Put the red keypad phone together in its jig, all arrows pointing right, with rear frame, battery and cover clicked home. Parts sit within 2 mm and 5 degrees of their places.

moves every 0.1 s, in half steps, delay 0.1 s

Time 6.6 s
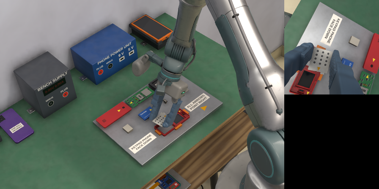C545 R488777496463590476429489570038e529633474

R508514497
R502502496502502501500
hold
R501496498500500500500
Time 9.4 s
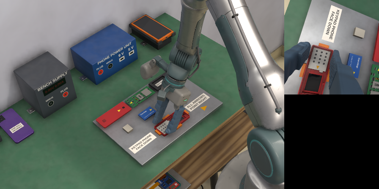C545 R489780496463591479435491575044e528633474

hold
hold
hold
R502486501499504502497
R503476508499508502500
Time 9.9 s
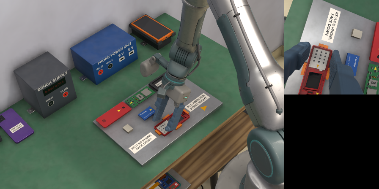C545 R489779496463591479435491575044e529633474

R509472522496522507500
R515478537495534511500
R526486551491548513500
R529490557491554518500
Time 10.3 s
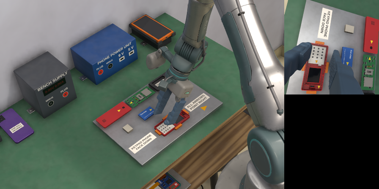C545 R491774502455588484450490586041e535631475

R530494560492558521500
R530494560496558521500
R531496558499558520500
R532496557499560520500
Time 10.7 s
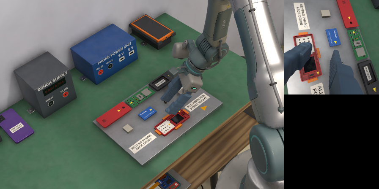C545 R497774515440580501490491599041e545634479

R532496557501560521500
R532494557503558521500
R531494554508558520500
R532496552508560520500
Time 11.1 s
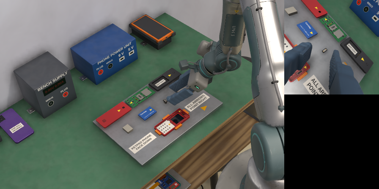C545 R503773527435571528533493594041e550636482

R533498550511560519500
R531504549512558517500
R524514537512546513500
R517520524510532507500
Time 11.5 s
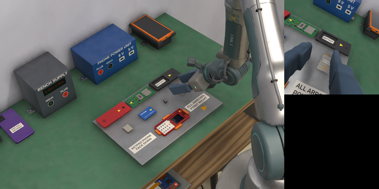C545 R510774538445560557568494573041e548642486

R510514512505516503500
R504504502502506501500
hold
hold
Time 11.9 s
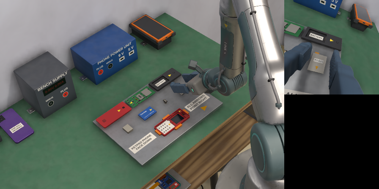C545 R512777540450557565576493565041e546645488

R495506497
R493514496499498502500
R495518497
R499516497
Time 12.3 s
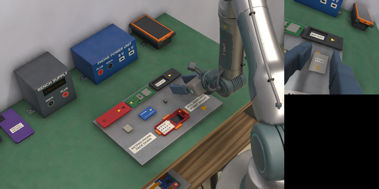C545 R511779540449557564575494565041e546648489

R500512496
R498508495
hold
hold
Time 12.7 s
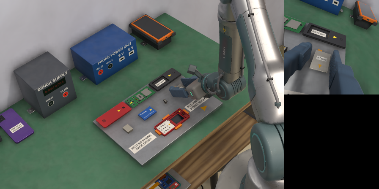C545 R510782540449557564575494566041e545650490

hold
R501496498500500500490
hold
hold
hold
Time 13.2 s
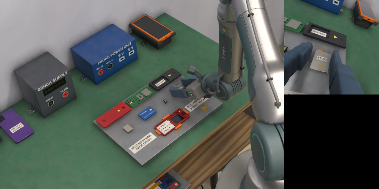C545 R510782540449557564575494566034e545650490

hold
hold
R500490496500500500497
R500478496501498498500
R498464490501488498500
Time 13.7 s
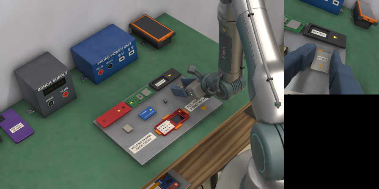C545 R510780540449557564575494566033e546648490

R494458481500474500500
R488464471500458500500
R485478463500446500500
R483492458500438500500
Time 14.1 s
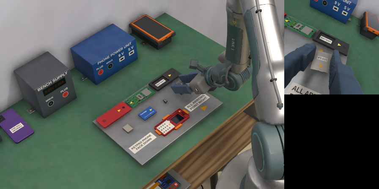C545 R508774535434558549555493583033e553643487

R483496453500436500500
R482498451500436500500
R483498449500436500500
R484500447500436500500
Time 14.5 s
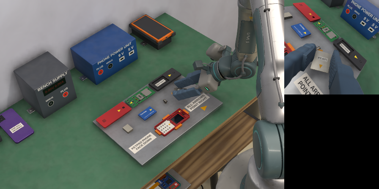C545 R505774525420558515514493599033e558645489

R484500447500438500500
R483498444500438500500
R483498444500438500500
R485500445500436500500
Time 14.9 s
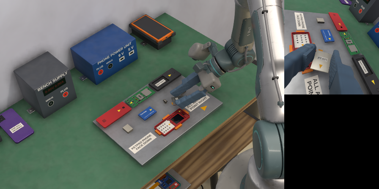C545 R501774515421558480470493595033e555649491

R488506444500438500500
R490514450500446500500
R492524462500460500500
R497524476500476500500
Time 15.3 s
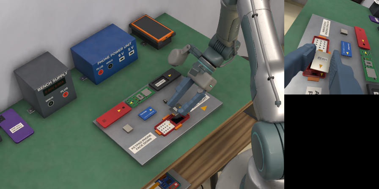C545 R499777506434558452437493577033e548655493

R499514488500490500500
hold
hold
R499496497
R499500497
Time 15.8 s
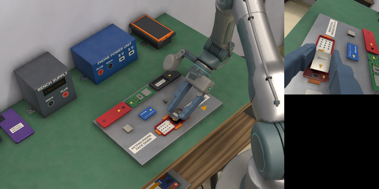C545 R499779505436557449434493575033e547657494

R502504496498502499500
R504508497
R501506498
R501504498
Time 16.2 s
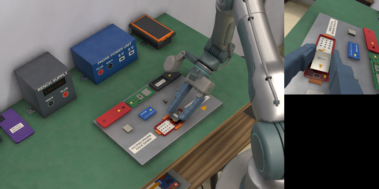C545 R499781505436557449434494575033e547659495

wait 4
R500498496
hold
hold
hold
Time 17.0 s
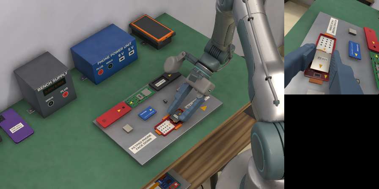C545 R499781504436557449434494575033e547659495

R499496497
R499496497500502500500
hold
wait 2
R499498497500500500506
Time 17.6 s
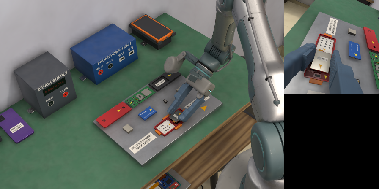C545 R499781504436557449435494576033e547659495

hold
hold
hold
R501490498
